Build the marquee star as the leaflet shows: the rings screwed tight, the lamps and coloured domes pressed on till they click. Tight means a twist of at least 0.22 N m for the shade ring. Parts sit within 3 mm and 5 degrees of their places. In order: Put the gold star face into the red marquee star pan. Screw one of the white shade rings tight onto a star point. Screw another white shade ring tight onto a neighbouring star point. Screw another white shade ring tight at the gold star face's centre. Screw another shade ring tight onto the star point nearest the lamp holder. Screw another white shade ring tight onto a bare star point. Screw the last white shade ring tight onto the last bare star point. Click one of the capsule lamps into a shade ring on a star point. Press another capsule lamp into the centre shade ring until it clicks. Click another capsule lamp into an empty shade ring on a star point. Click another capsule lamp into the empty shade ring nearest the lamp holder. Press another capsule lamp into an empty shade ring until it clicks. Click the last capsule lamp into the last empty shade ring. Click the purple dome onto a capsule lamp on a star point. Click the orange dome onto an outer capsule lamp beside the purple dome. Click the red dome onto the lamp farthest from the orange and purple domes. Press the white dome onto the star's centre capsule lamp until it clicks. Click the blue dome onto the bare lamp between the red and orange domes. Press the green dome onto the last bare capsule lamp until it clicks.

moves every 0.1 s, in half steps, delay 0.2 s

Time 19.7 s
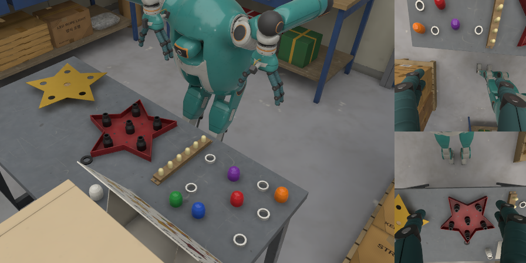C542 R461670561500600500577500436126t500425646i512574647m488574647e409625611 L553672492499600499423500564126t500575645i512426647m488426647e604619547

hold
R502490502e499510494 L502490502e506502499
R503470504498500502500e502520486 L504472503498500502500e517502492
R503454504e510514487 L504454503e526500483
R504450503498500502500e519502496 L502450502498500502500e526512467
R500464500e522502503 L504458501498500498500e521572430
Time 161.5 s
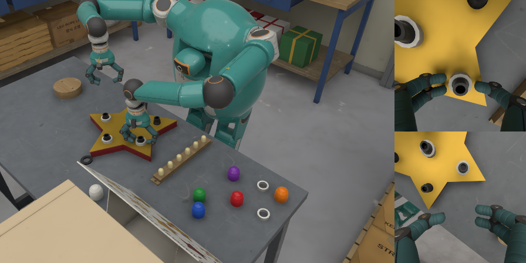C542 R413702550500600500401500490048t500467629i512532631m488532631e390657620 L450730494500600500597500475045t500532630i512469631m488470631e517653463

L500500500498388500500e498492502
L500500500500388500500
L500500500500388500500
L500500498500388500500
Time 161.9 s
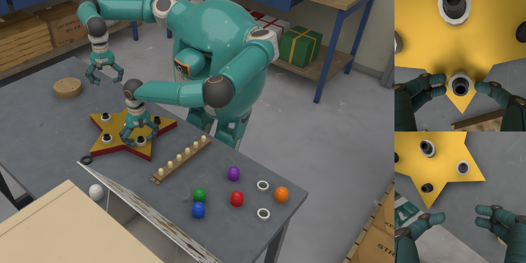C542 R413702550500600500401499490048t500467629i512532631m488532631e390657620 L450730494500600500587500549045t500532630i512470630m488470631e516653464

L500500500498388500500
L500500500498388500500
L500500500500388500500
L500500500500388500500e500494500
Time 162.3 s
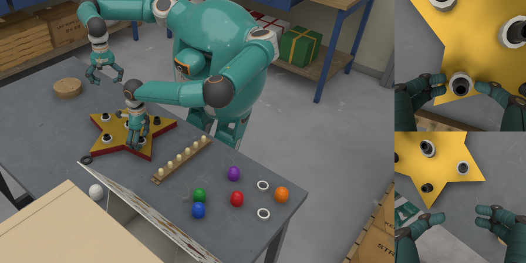C542 R413702550500600500401500490048t500467629i512532631m488532631e390657620 L450730494500600500523500597045t500532630i512470630m488470631e516653464

L500500500500388500500
L500498500498388500500
L500500500498388500500
L500500500498388500500
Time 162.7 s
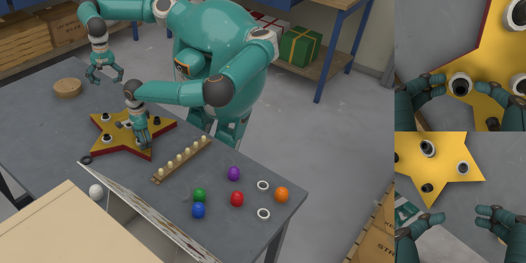C542 R413702550500600500401500490048t500467629i512532631m488532631e390657620 L450730494500600500443499582045t500532630i512470630m488470631e516652464

L500500500500388500500
L500500500500388500500
L500500500500388500500
L500500500498388500500e498492502
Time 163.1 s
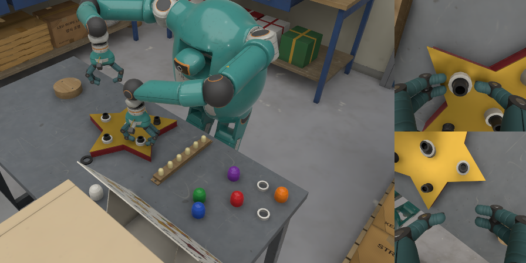C542 R413702550500600500401500490048t500467629i512532631m488532631e390657620 L450730494500600500401500514045t500532630i512470630m488470631e516652464

L500500500498388500500
L500500502500388500500
L500500502500388500500
L500500500500388500500
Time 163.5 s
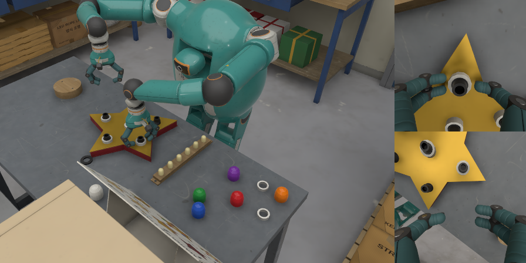C542 R413702551500600500401499490048t500467629i512532631m488532631e390657620 L450730493500600500423500436045t500532630i512470630m488470631e516651464

L500500500500388500500
L500500500500388500500e498492502
L500500500498388500500t500496500i500502500m500503499
L500500500498388500500t500493500i500505500m500506499
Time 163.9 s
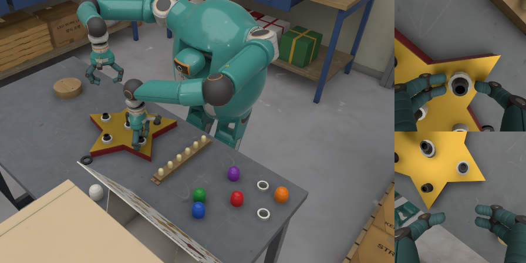C542 R413702550500600500401500490048t500467629i512532631m488532631e390657620 L450730494500600500495500400045t500532630i512470630m488470631e516651464

L500500500500392500500t500494500
L498500500500426500500t500496500i500505500m500505500
L500500500500470500500t500502500i500505500m500505500
L500500502500494500500i500505500m500505500
